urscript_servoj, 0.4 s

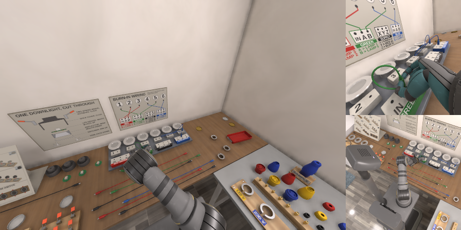R joints -35 57 -18 99 57 -40 57, 633 92 61, 82 29 -50, 34 -94 1, 3, tips 14 26 91, 16 45 92, 5 38 52. Torso joints 566. Base. Camera 20 122 756, 75 -34 -57, -42 -91 0
servoj([-0.6028, 1.0021, -0.3059, 1.7211, 1.0028, -0.6947, 1.0014])
rq_move(246)
set_thumb([0.014, 0.026, 0.091])
set_index([0.016, 0.045, 0.092])
set_middle([0.005, 0.038, 0.052])
set_torso([0.566])
set_base([0.000, 0.000, 0.0000])

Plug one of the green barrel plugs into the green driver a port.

servoj([-0.6177, 1.0242, -0.3125, 1.6997, 1.0487, -0.7020, 0.9375])
rq_move(255)
set_thumb([0.017, 0.047, 0.078])
set_index([0.020, 0.027, 0.076])
set_base([0.000, 0.000, 0.0001])
